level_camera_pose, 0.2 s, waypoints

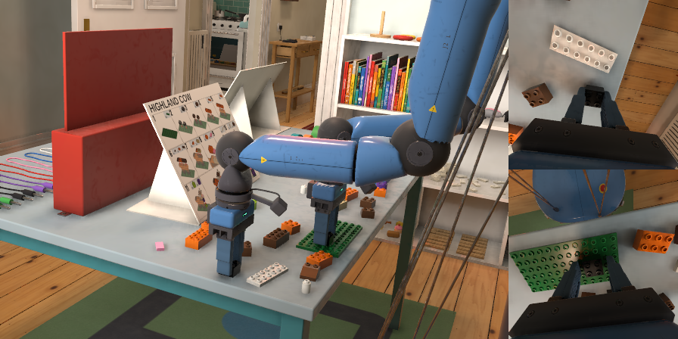R 189 495 1203, 0 100 0, -43 0 -91, 49. L -13 501 1041, 0 100 1, -42 1 -91, 31. Base. Camera 520, 2 29 96, 100 -7 0
R547624551500600500457500409049 L497625510500600501458501409031 B500500500

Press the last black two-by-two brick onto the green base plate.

R547622551 L497623510500600501458501409000
